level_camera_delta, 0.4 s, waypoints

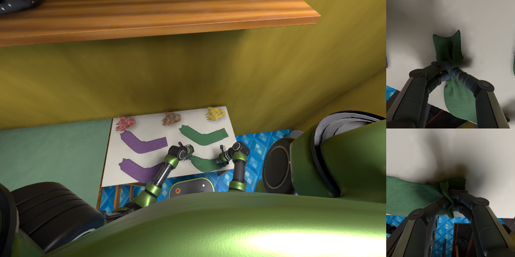R 201 927 206, 0 100 0, 97 0 26, 0, tips 0 -9 145, 12 5 147, -12 4 146. L -36 928 248, 0 100 0, 78 0 63, 0, tips 0 9 144, 12 -7 145, -12 -5 145. Base. Head -11 63. Camera 945, 0 89 45, 100 0 0

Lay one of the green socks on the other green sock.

R499496499500500499500t500522488i500481490m500482491 L500489501500499500500t500480489i500516492m500515493 B500500500 E500500
